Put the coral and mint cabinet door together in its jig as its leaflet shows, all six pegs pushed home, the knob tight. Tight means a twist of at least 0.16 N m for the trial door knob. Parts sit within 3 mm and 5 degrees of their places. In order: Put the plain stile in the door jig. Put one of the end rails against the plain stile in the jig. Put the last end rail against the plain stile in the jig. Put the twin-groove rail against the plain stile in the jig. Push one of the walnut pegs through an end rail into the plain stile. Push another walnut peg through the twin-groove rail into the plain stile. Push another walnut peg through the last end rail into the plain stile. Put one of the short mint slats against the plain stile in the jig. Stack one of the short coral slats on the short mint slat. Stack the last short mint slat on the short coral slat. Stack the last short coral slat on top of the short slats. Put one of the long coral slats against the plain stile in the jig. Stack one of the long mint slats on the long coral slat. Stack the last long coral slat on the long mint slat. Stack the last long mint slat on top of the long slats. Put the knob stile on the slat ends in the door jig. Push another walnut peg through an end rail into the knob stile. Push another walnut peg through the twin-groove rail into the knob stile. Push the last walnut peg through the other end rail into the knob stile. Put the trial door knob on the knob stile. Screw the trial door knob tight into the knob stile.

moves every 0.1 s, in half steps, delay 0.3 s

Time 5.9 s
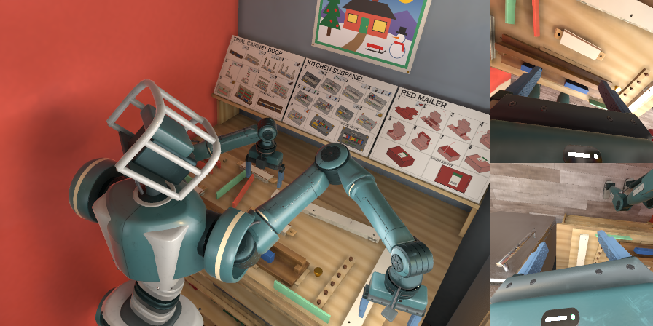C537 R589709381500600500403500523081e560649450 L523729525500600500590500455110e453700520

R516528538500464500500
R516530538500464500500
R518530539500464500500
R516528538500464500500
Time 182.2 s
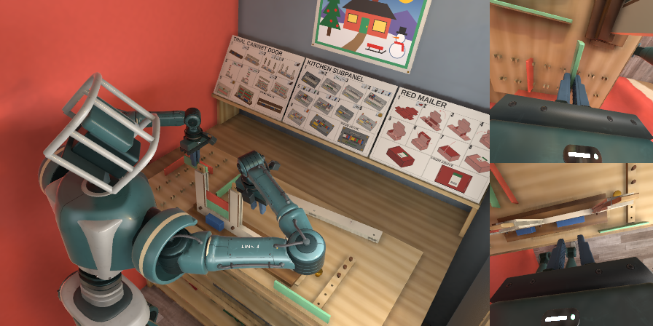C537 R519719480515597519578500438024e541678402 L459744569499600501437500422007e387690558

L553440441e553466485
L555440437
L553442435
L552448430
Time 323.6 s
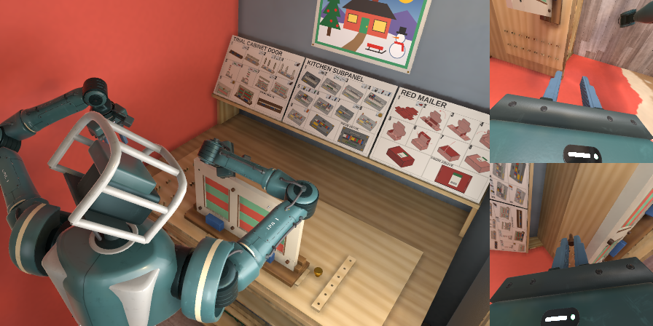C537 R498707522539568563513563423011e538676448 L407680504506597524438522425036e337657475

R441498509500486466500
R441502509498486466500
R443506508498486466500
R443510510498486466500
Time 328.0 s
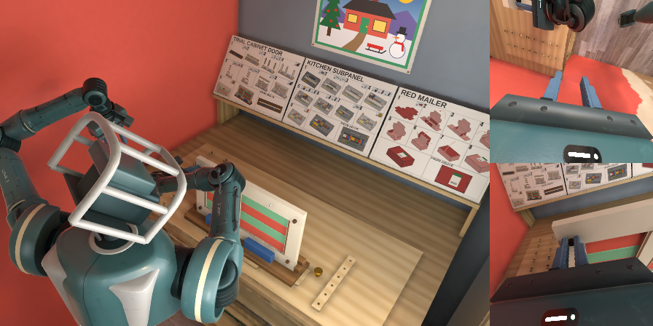C537 R467724538561523576578501437013e493678465 L407680504506597524438522425036e337657475

R500500500
R495500494
R491500489
R486500483
R482498478
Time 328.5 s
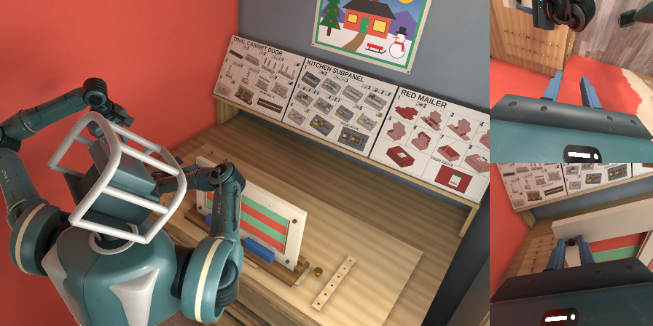C537 R467724538561523576577502437024e493678465 L407680504506597524438522425036e338657475

R472490467
R467478459500500500522e482478497
R473452465
R482428478
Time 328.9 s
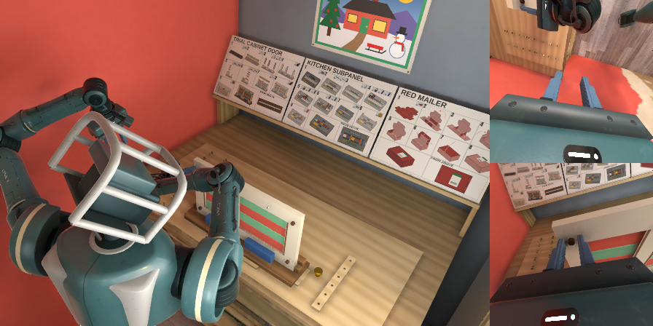C537 R464724534561523576578501437024e491678465 L407680504506597523438522425036e337657475

R493414489
R499412498
R502418501
R501430502
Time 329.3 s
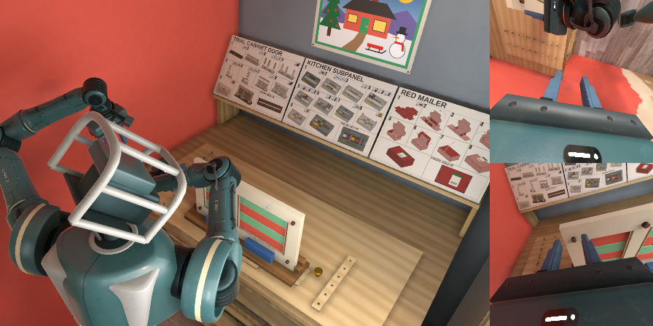C537 R458710527561523576578502437046e491669463 L407680504506597523438522425036e337657475

R499460502
hold
R500500500501500498500
hold
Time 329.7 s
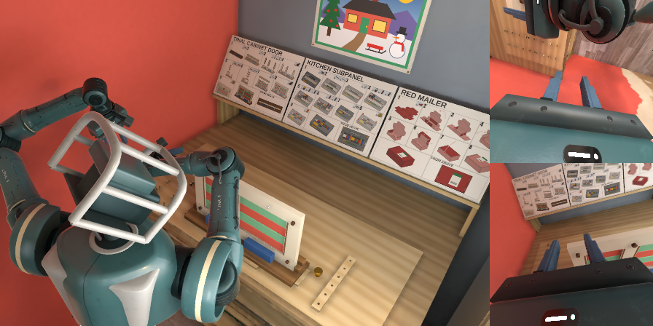C537 R458696527561523576578502437046e492661461 L407680504506597523438522425036e337657475

B500500499
B500500491
B500500477
R502500501 B500500461
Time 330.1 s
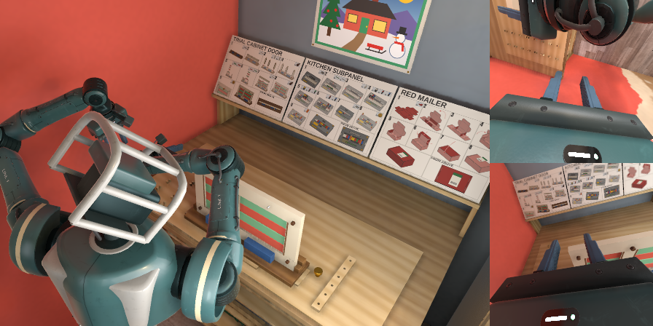C537 R458695527561523576578501437046e492661461 L407680504506597523438522425036e338657475

B499500447
B499500437
B499500432
B500500430
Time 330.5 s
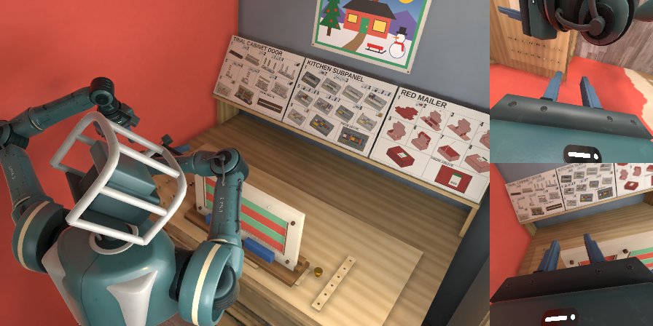C537 R470695524567523570572501431046e499661454 L417680506508597523432522431036e347657485

B500500434
B500500442
B499500453
B499500468
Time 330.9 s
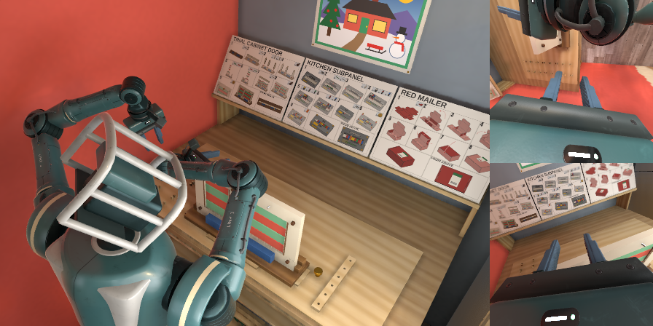C537 R496695514580523555557501418046e511661439 L440680507513597521419522446036e368657500

B500500483
hold
hold
hold
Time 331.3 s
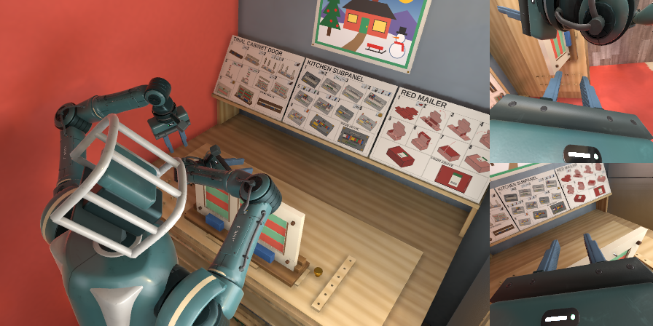C537 R511695505586523545546501411046e515661430 L455680504515597519413522456036e380657506

hold
hold
hold
R529488480502502513500e530478476
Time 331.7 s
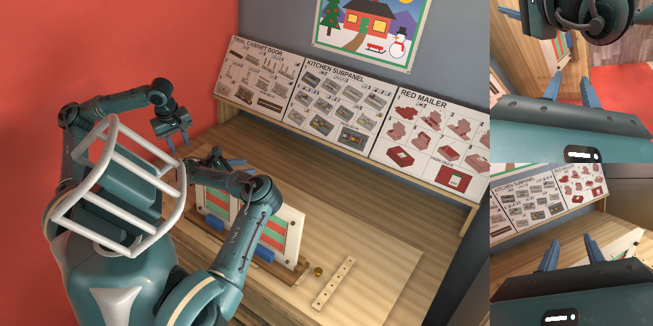C537 R511695505587523545546501411046e515661431 L455680505515597519413522457036e379657506

R559478455505506526500e562458448
R578476442507508533500e583464431
R582480441507508533500
R586484442506510535500
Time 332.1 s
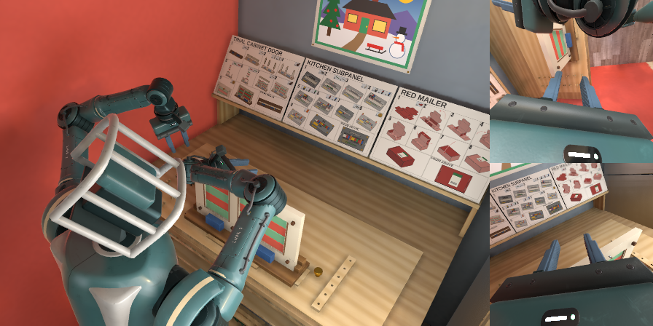C537 R519692499584532543543509410046e522657425 L455680505515597519413522457036e379657506

R590490446506512535500
R591496446504514535500
R591502446504514535500
R591510446504514535500e556520417
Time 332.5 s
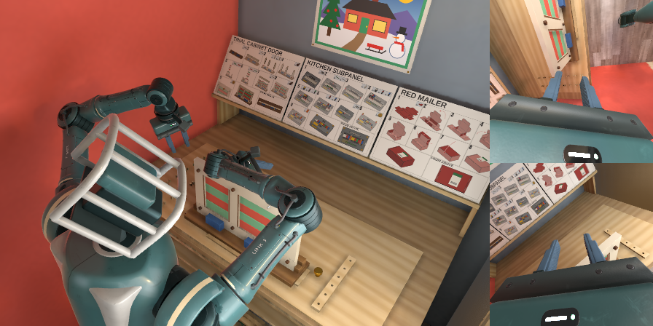C537 R535690488577549540534522408046e540656408 L455680505515597519413522457036e379657506

R591520448503516532500e547522422
R588530451503518532500
R585542455500518534500
R579556459500518534500
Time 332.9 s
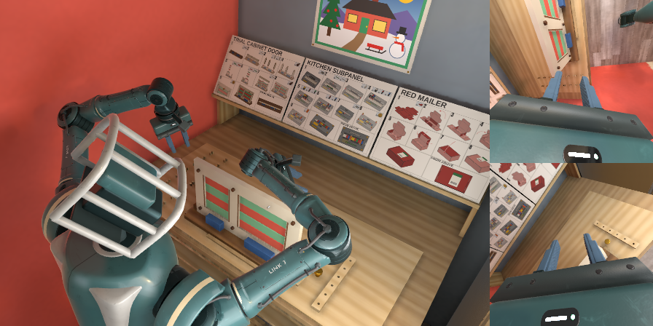C537 R557692474565568534514533407046e553660390 L455680504515597519413522457036e379657506

R572568463501518532500
R559584470499520531500
R546592478497520530500
R533600487497522530500
